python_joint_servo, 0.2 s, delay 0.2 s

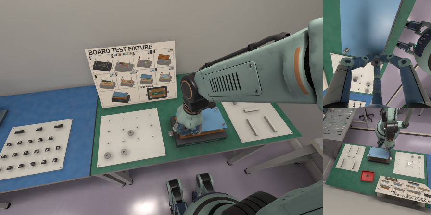R joints -12 -6 135 -4 40 -150, 275 60 129, 0 0 -100, -96 26 0, 20, tips 0 -19 145, 15 8 145, -15 9 145. Torso joints 165. Base. Head -10 56. Camera 50 198 643, 55 -10 -83, -17 -98 0
arm.servo_j([-0.212, -0.107, 2.361, -0.067, 0.705, -2.616])
arm.gripper.move(0.020)
arm.move_thumb(0.000, -0.019, 0.145)
arm.move_index(0.015, 0.008, 0.145)
arm.move_middle(-0.015, 0.009, 0.145)
torso.move(0.165)
base.move(0.000, 0.000, 0.000)
head.move(-0.175, 0.976)

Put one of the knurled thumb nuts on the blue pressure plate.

arm.servo_j([-0.212, -0.097, 2.368, -0.068, 0.688, -2.614])
arm.gripper.move(0.005)
arm.move_thumb(0.000, 0.000, 0.135)
arm.move_index(-0.006, -0.006, 0.131)
arm.move_middle(0.006, -0.006, 0.131)
